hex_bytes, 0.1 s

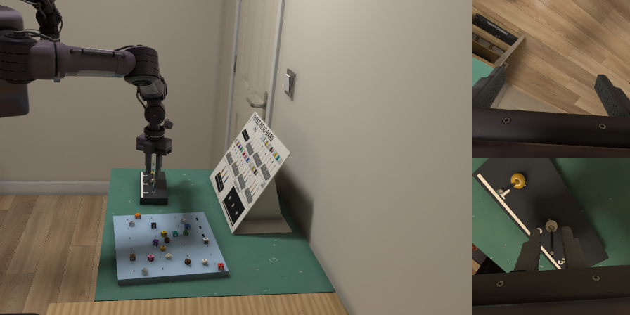R -225 687 1596, 0 100 0, 94 0 -33, 25. L -644 445 1842, 0 100 0, -61 0 79, 110. Base. Camera 764, 3 36 93, 100 -8 0

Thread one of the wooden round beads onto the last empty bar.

7DC81671D800800800C5A800800800800800800000800800800
